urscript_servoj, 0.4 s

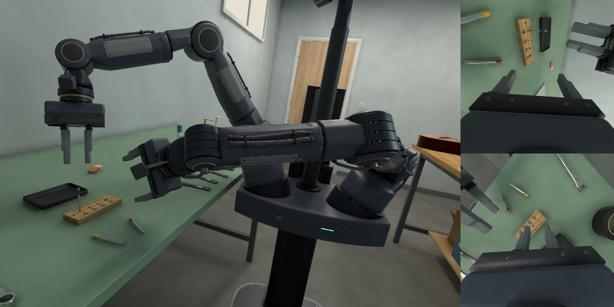R joints 24 25 -25 68 17 74 -93, 464 -524 137, 25 23 -94, 67 -74 0, 28. L joints -29 83 45 48 -8 43 21, 418 -411 99, -24 -82 -52, -20 -48 85, 88. Torso joints 515. Camera 886 -66 331, -93 -25 -26, -28 95 11
servoj([0.4107, 0.4443, -0.4427, 1.1848, 0.2963, 1.2948, -1.6192]) # right
rq_move(190) # right
servoj([-0.5121, 1.4533, 0.7855, 0.8401, -0.1447, 0.7441, 0.3744]) # left
rq_move(51) # left
set_torso([0.515])

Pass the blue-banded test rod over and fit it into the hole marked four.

servoj([0.4025, 0.4202, -0.4424, 1.1136, 0.2785, 1.3865, -1.5883]) # right
rq_move(183) # right
servoj([-0.5125, 1.4539, 0.7853, 0.8388, -0.1448, 0.7446, 0.3745]) # left
